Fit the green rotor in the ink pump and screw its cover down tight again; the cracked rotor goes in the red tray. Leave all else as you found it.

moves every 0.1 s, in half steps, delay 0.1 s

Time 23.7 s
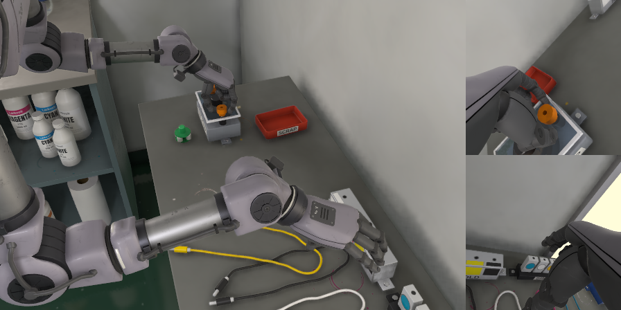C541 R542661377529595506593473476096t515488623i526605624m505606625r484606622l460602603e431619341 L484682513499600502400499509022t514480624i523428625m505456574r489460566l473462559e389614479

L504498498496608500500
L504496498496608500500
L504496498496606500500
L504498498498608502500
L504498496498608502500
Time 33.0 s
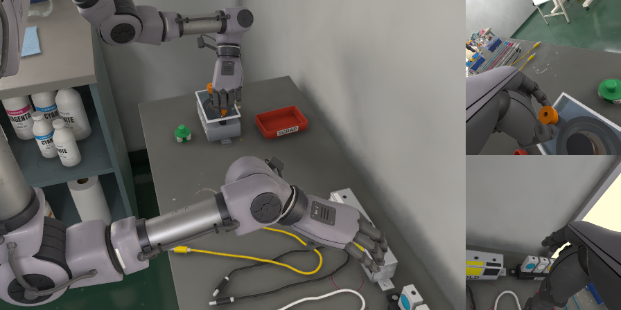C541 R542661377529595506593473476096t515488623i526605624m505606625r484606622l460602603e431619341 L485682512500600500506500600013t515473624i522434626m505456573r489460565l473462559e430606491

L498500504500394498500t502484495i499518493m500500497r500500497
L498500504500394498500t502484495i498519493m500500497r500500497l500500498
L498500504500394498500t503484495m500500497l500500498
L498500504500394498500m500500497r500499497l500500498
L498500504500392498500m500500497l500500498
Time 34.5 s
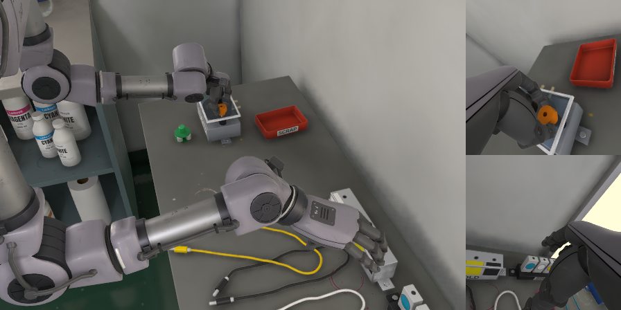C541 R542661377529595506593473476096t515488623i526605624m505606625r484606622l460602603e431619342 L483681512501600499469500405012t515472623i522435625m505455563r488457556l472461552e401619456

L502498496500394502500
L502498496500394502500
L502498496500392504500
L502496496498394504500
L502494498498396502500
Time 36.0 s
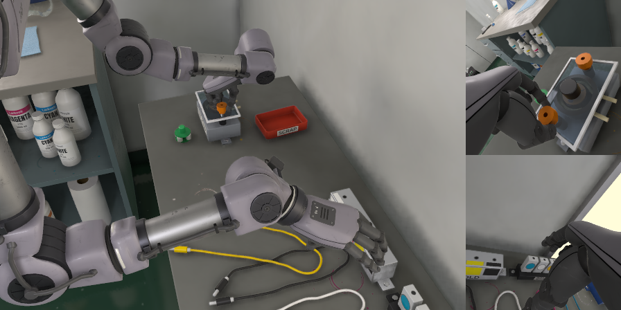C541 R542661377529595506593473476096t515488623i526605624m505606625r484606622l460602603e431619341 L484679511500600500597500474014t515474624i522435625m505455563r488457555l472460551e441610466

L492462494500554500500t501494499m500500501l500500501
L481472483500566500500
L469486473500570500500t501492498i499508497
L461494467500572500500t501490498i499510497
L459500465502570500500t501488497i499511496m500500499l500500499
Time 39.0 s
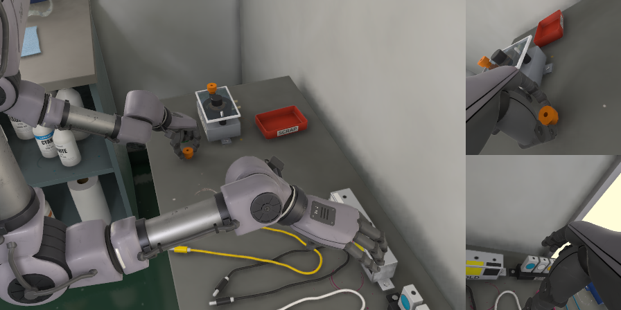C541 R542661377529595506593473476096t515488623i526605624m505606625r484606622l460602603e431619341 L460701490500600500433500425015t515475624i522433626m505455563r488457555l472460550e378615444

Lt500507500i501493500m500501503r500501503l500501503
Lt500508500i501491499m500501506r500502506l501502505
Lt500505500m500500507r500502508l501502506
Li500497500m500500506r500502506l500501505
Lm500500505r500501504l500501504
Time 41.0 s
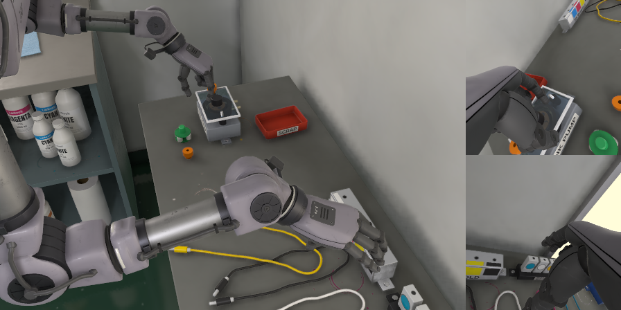C541 R542661377529595506593473476096t515488623i526605624m505606625r484606622l460602603e431619341 L470674520499600501405499532028t515483624i523424626m505456574r489460566l473463559e377600501

L529500585498570498500
L525506573498570500500
L516520547500568500500
L509534516500562500500
L500542500500548502500
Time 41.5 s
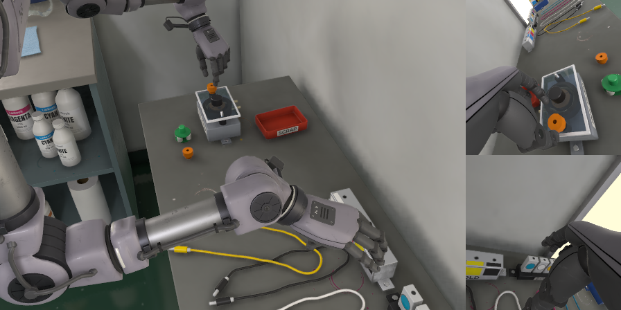C541 R542661377529595506593473476096t515488623i526605624m505606625r484606622l460602603e431619342 L477674540500600500439500579028t515483624i523424626m505456574r489460566l473463559e413597510

L502536498502526502500
L498524498502512502500
L498510498502504502500
hold
hold
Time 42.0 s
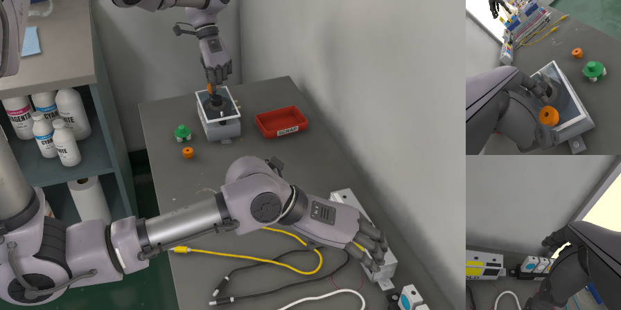C541 R542661377529595506593473476096t515488623i526605624m505606625r484606622l460602603e431619342 L477682541501600499465501594028t515483624i523424626m505456574r489460566l473463559e435591509

hold
L500500500
Lt500497500i500504500
Lt500495500i500506500
hold
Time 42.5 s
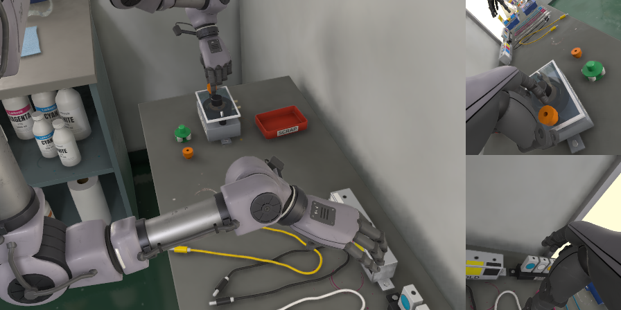C541 R542661377529595506593473476096t515488623i526605624m505606625r484606622l460602603e431619341 L477682541500600500465500594025t515482624i523426626m505456574r489460566l473463559e435592508

Lt500496500i500506500
Lt500496500i500506500
Li500506500
Lt500496500i500501500
Lt500496500
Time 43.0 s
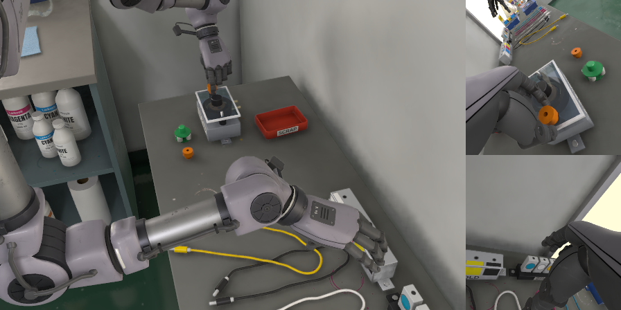C541 R542661377529595506593473476096t515488623i526605624m505606625r484606622l460602603e431619341 L477682541500600500465500594016t515476624i522433626m505456574r489460566l473463559e435592508

Lt500496500
Lt499500500i500503499
Lt501487497i499517495m500500499r500500499l500500499
Lt503472490i498531487m500500497r500500497l500500498
Lt505460481i497540478l500500497
Lt505463483i497536480m500500497r500500497
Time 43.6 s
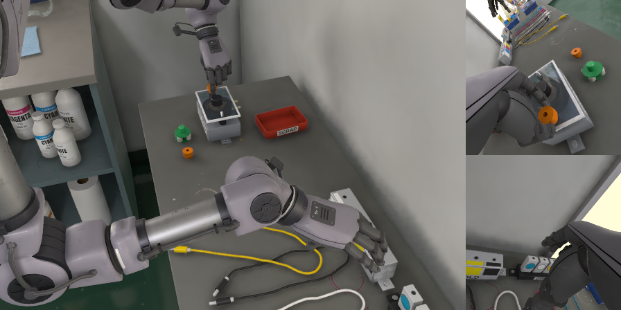C541 R542661377529595506593473476096t515488623i526605624m505606625r484606622l460602603e431619341 L477682541500600500465500594011t514472624i522436625m505456572r489460564l473463558e435592508

Lt506471488i498530486m500500497r500500497l500500498
Lt507475491i498527488m500500497r500500497l500500498
Lt508471488i497531485m500500497r500500497l500500498
L502498502500498500500t508467486i497534483m500500497r500499497l500499498
L502500502500492500500t508463483i497538480m500500497l500499498
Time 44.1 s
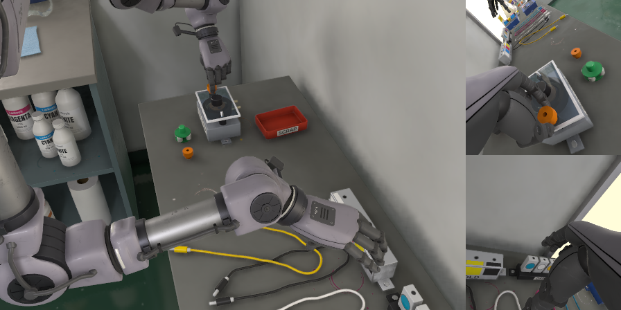C541 R542661377529595506593473476096t515488623i526605624m505606625r484606622l460602603e431619341 L477682541500600500465500594010t513471624i522436625m505456567r489460560l473463554e435592508

L502500502502486500500t509461481i497539478m500500497r500499498l500499498
L502500504502474500500m500500497r500499498l500499498
L502500504500460500500m500499498
L500500504500442500500
L500500504502418498500r500499499l500499499
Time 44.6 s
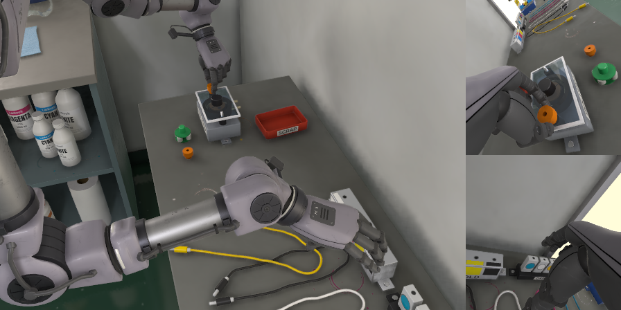C541 R542661377529595506593473476096t515488623i526605624m505606625r484606622l460602603e431619341 L476683541499600500444500583010t513470624i522435625m505455563r488458556l472461551e424596508

L498500504502402498500
L498500504502398498500
L498500504502400498500
L496500504502406498500
L498500504502410498500
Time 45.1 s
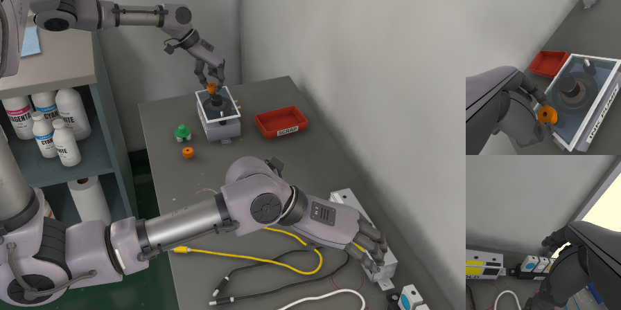C541 R542661376529596506593473476096t515488623i526605624m505606625r484606622l460602603e431619341 L476682541499600500401499510010t513470624i522435625m505455563r488457556l472460551e394602504

L498500502502412498500t510462482
L498500502502412498500
L496500502502408500500
L496500500502400500500
L498500498502394500500
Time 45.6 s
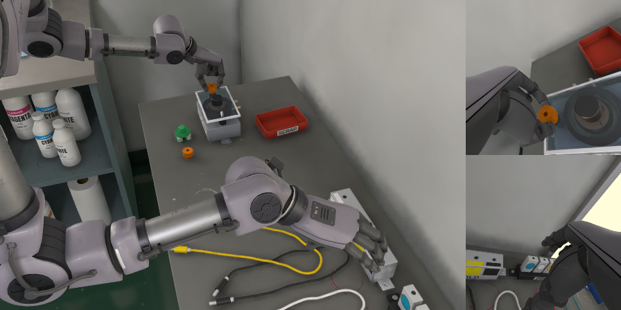C541 R542661377529595506593473476096t515488623i526605624m505606625r484606622l460602603e431619342 L475682541500600499425499434010t515471624i522435625m505455563r488457556l472460551e388610489

L498500498502396502500
L498500498502396502500
L500500498502396502500
L500500498502396502500
L500500498500396500500t508465484i497536481
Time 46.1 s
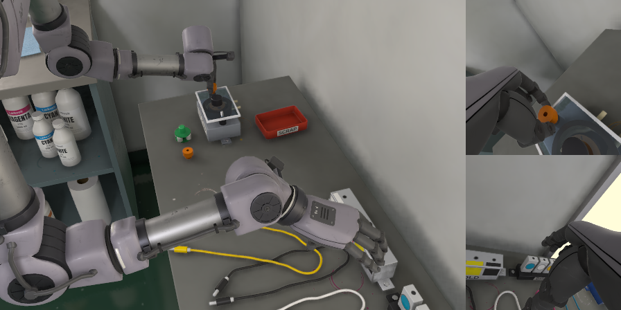C541 R542661377529595506593473476096t515488623i526605624m505606625r484606622l460602603e431619342 L475682540500600500511500401010t515471624i522435625m505455563r488457556l472460551e406616476

L500500498500396500500t508461481i497540478
L502500498500398502500
L502500498500396502500
L502500500500396502500t509465484i497537481
L500500500498408500500t510462481i497540477
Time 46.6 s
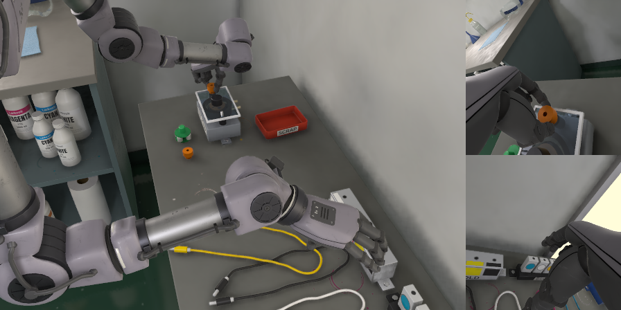C541 R542661377529595506593473476096t515488623i526605624m505606625r484606622l460602603e431619342 L476682540500600501588500452010t514471624i522435625m505455563r488457556l472460551e434610480

L500500500498428500500t509465484i497537481
L500500500500454500500t509462481i497540477
L500500500500480500500t508464483i497537480
Lt508471489i498531486m500500499r500499499l500499500
Lt507479493i498523491m500499498l500499499
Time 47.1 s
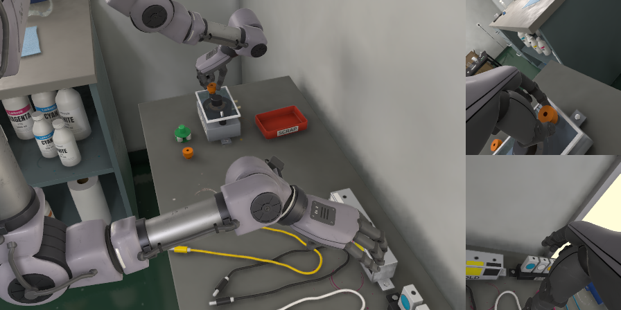C541 R542661377529595506593473476096t515488623i526605624m505606625r484606622l460602603e431619341 L476682540500600500600500497011t515471624i522436625m505455563r488457556l472460550e451596488

L500500500500500500500t506482494i498521492m500500499
Li498521493
Lr500500501l500500501
Lt502490498i499511497
Lt500500501i500500499r500500499l500500499
L500500502500502500500t500501500r500500499l500500499
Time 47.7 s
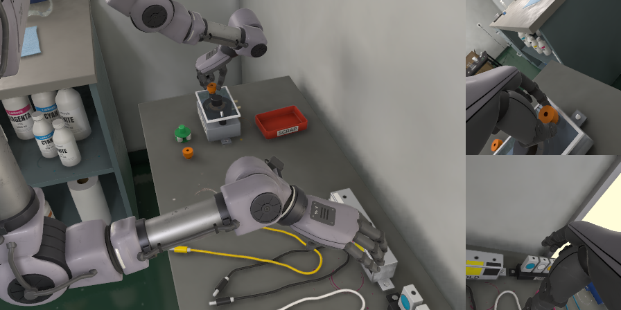C541 R542661377529595506593473476096t515488623i526605624m505606625r484606622l460602603e431619341 L476682540500600500600500497013t517473624i522435626m505455562r488456556l472459551e451596488

L500500502500504500500i500499500
L500500500500504500500t500500499
L500500500500506500500t500501500i500499500r500500501l500500501
L500500500500518500500t500505500i500496500m500500501r500501501
L498500500500536500500t500506500i501493499m500501506r500502506l501502505
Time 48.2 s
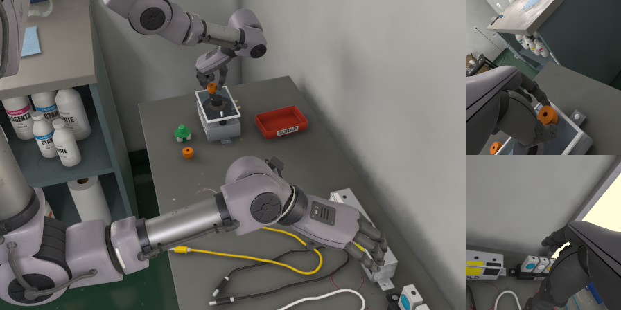C541 R542661377529595506593473476096t515488623i526605624m505606625r484606622l460602603e431619341 L476682540500600500600500492016t516475624i522432626m505455562r488457555l472459550e450597487

L496502498500560500500t499504500i500495500m500501508r500503507l501503505
L496502500500584500500i500498500m500501508r500502508l500501504
L496502500500598500500i500501500m500500506r500501505l500501505
L498502502500604500500i500501500m500500504r500500504
L498502502500608500500m500500503r500500502l500501503
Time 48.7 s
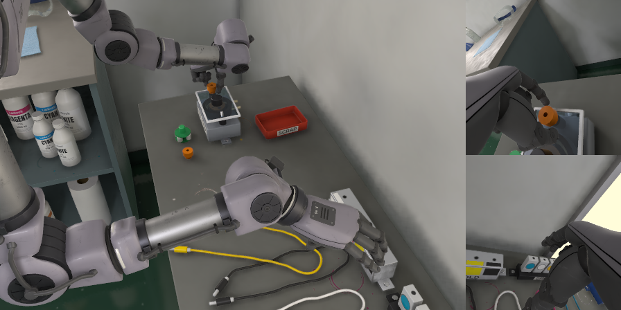C541 R542661377529595506593473476096t515488623i526605624m505606625r484606622l460602603e431619341 L476682540500600500572500431023t515480624i523427625m505456572r489460564l473462557e432610479

L498500504500606498500
L498500504500604498500l500500501
L500500504500606498500
L500500504500608498500
L502500504500606498500
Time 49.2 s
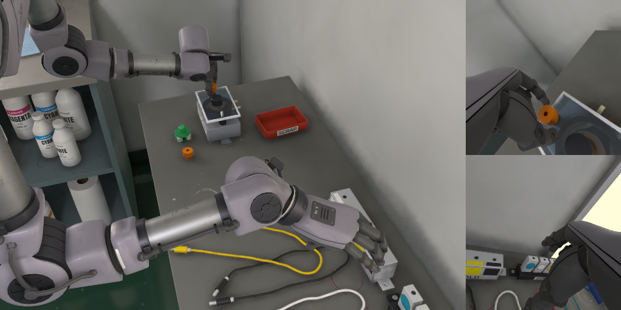C541 R542661377529596506593473476096t515488623i526605624m505606625r484606622l460602603e431619341 L475682541499600500483500401023t515480624i523428626m505456574r489460566l473462559e403616477

L502500504498606498500
L502500504498602498500
L504498506498600498500
L504498504498592498500
L504498504498588498500
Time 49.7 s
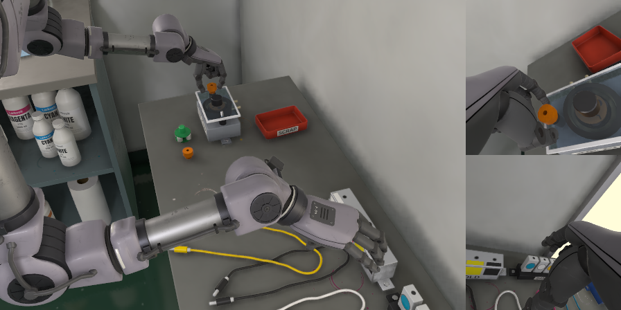C541 R542661377529595506593473476096t515488623i526605624m505606625r484606622l460602603e431619341 L475682541499600501410499456022t515480624i523428626m505456574r489460566l473462559e388610490

L502500502498586500500
L504498502496586500500
L506498502496592500500
L506498502498598500500
L506498500498604500500
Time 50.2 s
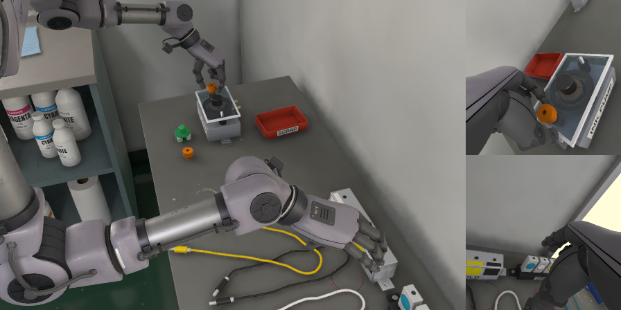C541 R542661377529595506593473476096t515488623i526605624m505606625r484606622l460602603e431619341 L476683542499600502407498537022t515480624i523428626m505456574r489460566l473462559e395602505

L506496500496604500500
L506494498496590502500
L504496496496572502500
L502498494496546502500
L500496494498520502500
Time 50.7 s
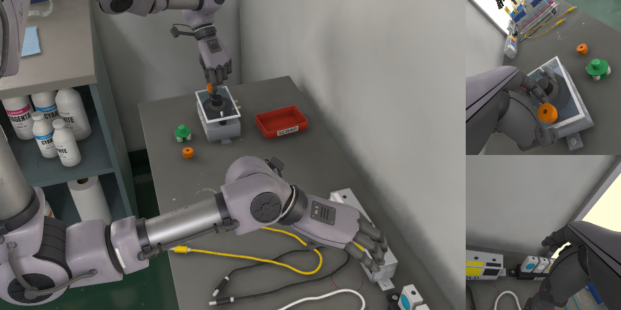C541 R542661377529595506593473476096t515488623i526605624m505606625r484606622l460602603e431619342 L477683542501600501461500592022t515480624i523428626m505456574r489460566l473462559e428595508

hold
hold
hold
hold
Lt500498500i500502500
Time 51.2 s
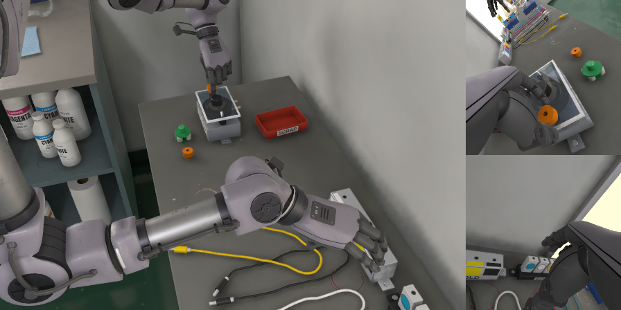C541 R542661377529595506593473476096t515488623i526605624m505606625r484606622l460602603e431619341 L477682541500600500465500594022t515480624i523428626m505456574r489460566l473462559e434592508

Lt500495500i500505500
L502500500500498500500
Lt500496500i500505500
L500500502500494500500t500496500i500504500
L500500502500488500500i500503499
L498500502500472500500t500492498i499509497m500500498r500500498l500500498
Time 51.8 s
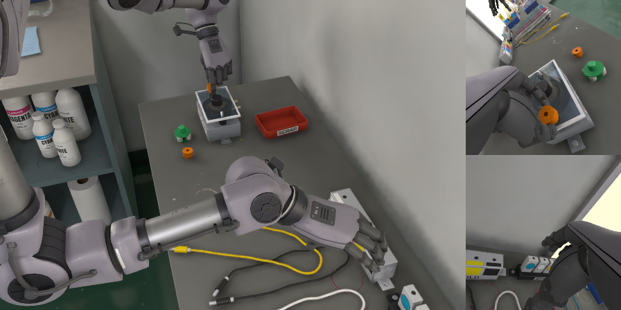C541 R542661377529595506593473476096t515488623i526605624m505606625r484606622l460602603e431619341 L477682541500600500463500593014t516474624i522433626m505456574r489460566l473462559e433593508

L498500502500454500500t501485496i499516495m500500497r500500497
L496500504500426500500t502483494i499519493m500500497l500500497
L498500504500404500500t503482495i498520494m500500497r500500497
L496500504500394498500t503483495i498520493m500500497r500500497l500500498
L496500502502394498500m500500497l500500498
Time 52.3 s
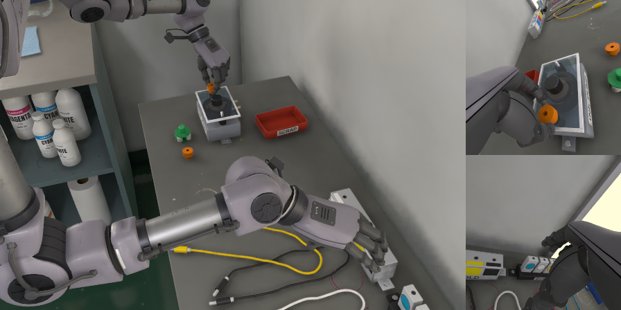C541 R542661377529595506593473476096t515488623i526605624m505606625r484606622l460602603e431619341 L477682541498600500428499570010t514471623i522434625m505456571r489460563l473462557e409600508

L496500502502400498500t504484495i499518493m500500497r500500497l500500498
L496500502502406498500t504486496i499517495m500500497l500499498
L496500500502410498500t504487496i499515495m500500497r500499497l500499498
L498498500502412498500m500500497l500499498
L498500500502410498500t504488497i499514496l500499498
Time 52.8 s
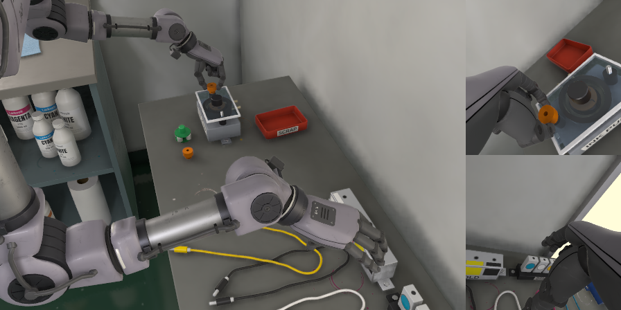C541 R542661377529595506593473476096t515488623i526605624m505606625r484606622l460602603e431619341 L476682541499600499402498478011t514471624i522435625m505456566r488459558l473461553e388606497

L498500498502404500500m500499498r500499499
L498500498502400500500t503488497l500499499
L500500498504396500500r500499499
L500500498504392502500t503489497i499513496r500499499
L500500496502392502500t503490497i499511496
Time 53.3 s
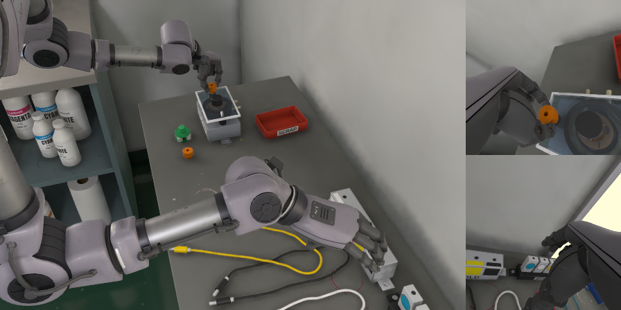C541 R542661377529595506593473476096t515488623i526605624m505606625r484606622l460602603e431619342 L475682541500600499454499411012t515472624i522435625m505455563r488458556l472460551e394614481

L500500496502392502500t503490498i499510497
L502500496502394502500
L504498496500392502500t504485496i499514496
L504498496500392502500t504483495i499515495
L504498498500392502500i499516495
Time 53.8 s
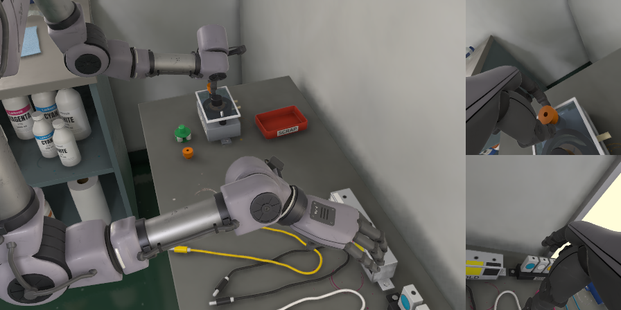C541 R542661377529595506593473476096t515488623i526605624m505606625r484606622l460602603e431619342 L475682540501600500547499412012t515472624i522435625m505455563r488457556l472460551e419615476

L504498498500392502500t504485496i499514495
L504498498500396502500t504487497i499514496
L504498500500416502500i499513496
L504498500498442502500t504488497
L502498500498468502500i499512496
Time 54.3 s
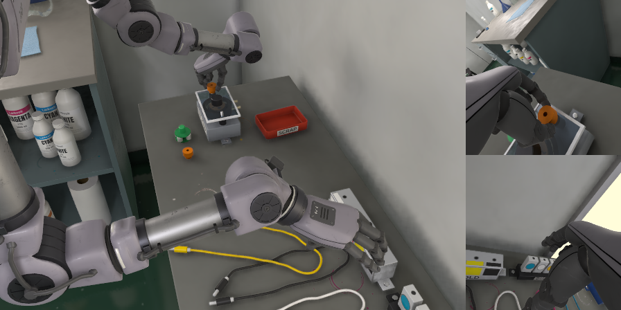C541 R542661377529595506593473476096t515488623i526605624m505606625r484606622l460602603e431619342 L476682540500600501599500483012t514472624i522435626m505455563r488457556l472460551e446601485

Lt504490498i499512497
Li499511497
hold
Lt503493499i499508498
L500500500500502500500t501498500i500502500
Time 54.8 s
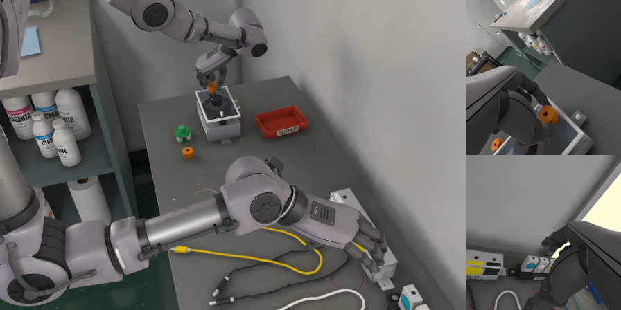C541 R542661377529595506593473476096t515488623i526605624m505606625r484606622l460602603e431619341 L476682540499600500600501497012t515472624i522435626m505455563r488457556l472460551e452596488

Lt500501500i500499500
L500500500500506500500
L500500502500512500500t500501500i500499500
L500500500500528500500t500501500
L498500500500548500500t500504500i500497500
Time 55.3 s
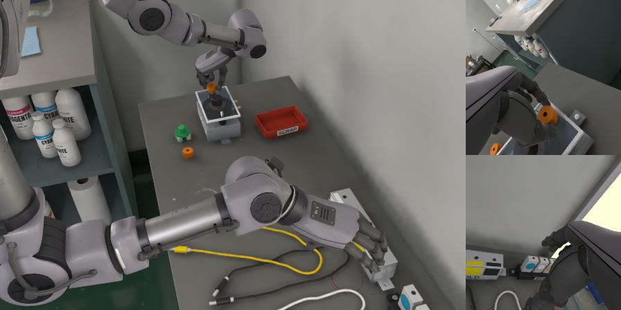C541 R542661377529595506593473476096t515488623i526605624m505606625r484606622l460602603e431619341 L476682540500600500599500490015t514474624i522432626m505455563r488457556l472460551e450598487

L496502498500576500500t500505500i500494499m500501504r500501503l500501503
L496502500500596500500m500500506r500503506l501502505
L496502500500604500500i500498500m500500506r500502508l501502506
L498500502500606500500t501501500m500500506r500501506
L498500502500606498500m500501505r500500504l500500503
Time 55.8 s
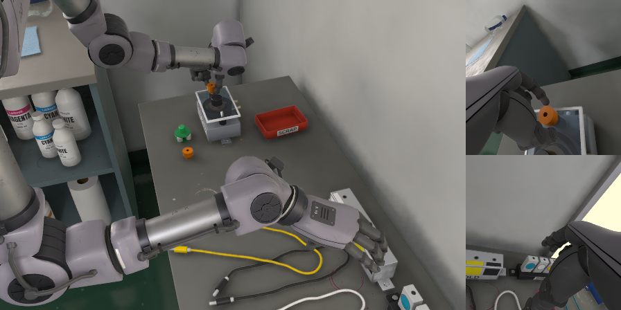C541 R542661377529595506593473476096t515488623i526605624m505606625r484606622l460602603e431619341 L475682540499600500564500423022t514478624i523427626m505456569r489460563l473462557e428612478

L498500504500608498500m500501504l500500502
L498500506500606498500r500500502
L500502504500608498500
L502500504500606498500
L502500504498606498500
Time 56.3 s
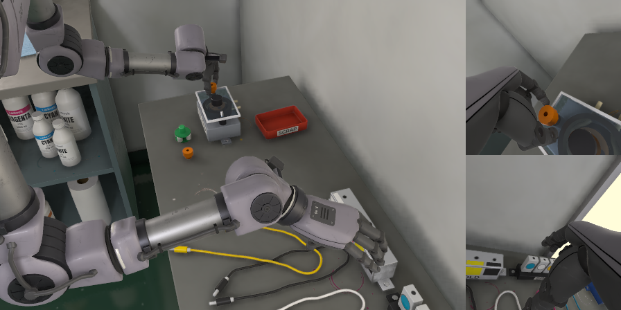C541 R542661377529595506593473476096t515488623i526605624m505606625r484606622l460602603e431619341 L475682541499600500472500404021t515479624i523428626m505457574r489460566l473462559e401616478

L502500504498604498500
L502500504498602498500
L504500504498598498500
L504498504498592498500
L504498504498588500500
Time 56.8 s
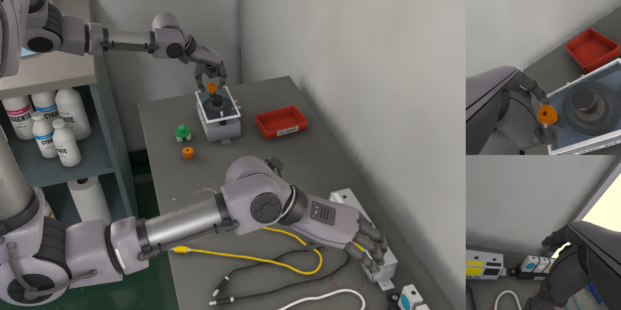C541 R542661377529595506593473476096t515488623i526605624m505606625r484606622l460602603e431619341 L476682541499600501407499464021t515479624i523428626m505457574r489460566l473462559e388609492

L504498502498588500500
L504498502498592500500
L504498502496596500500
L506498502496604500500
L506496500496606500500
